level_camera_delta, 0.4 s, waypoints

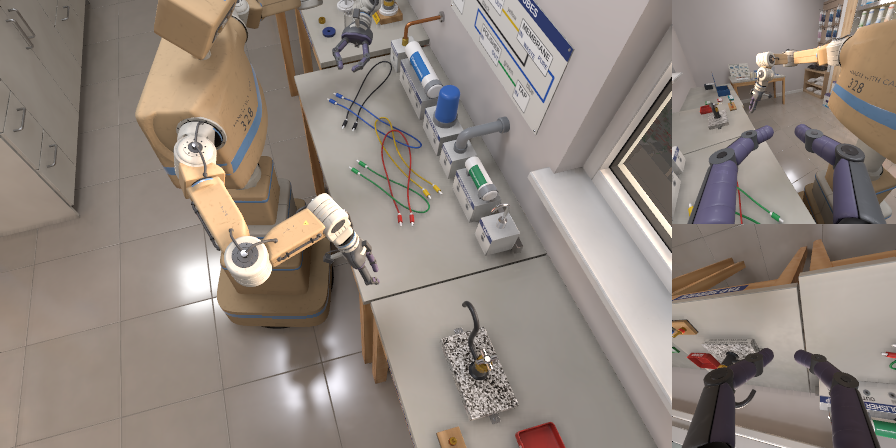R 35 1151 544, 43 89 -16, -1 18 98, 23, tips 0 -20 146, 0 20 147. L -21 911 1095, -27 17 -95, -96 -4 26, 24, tips 0 21 146, 0 -20 147. Base. Camera 1328, -5 85 52, 100 6 0

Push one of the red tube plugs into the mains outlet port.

R501501500499500500501i500500500 L500500500500500500501t500500500i500500500 B570463408
